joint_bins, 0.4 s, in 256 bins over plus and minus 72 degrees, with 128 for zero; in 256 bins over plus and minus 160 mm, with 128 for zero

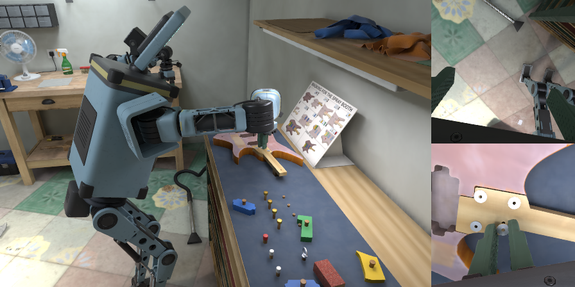R joints 123 39 -106 93 96 -79 41, 540 -218 83, 1 0 -100, 20 -98 0, 14. L joints 137 83 -98 121 -80 101 -142, 374 415 191, 1 0 -100, -2 -100 0, 110. Torso joints 434. Base. Camera -233 -1136 711, 45 77 -46, 86 -51 -2

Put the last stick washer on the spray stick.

126 128 128 128 126 130 128 0 128 128 128 128 128 128 128 255 128 128 128 128
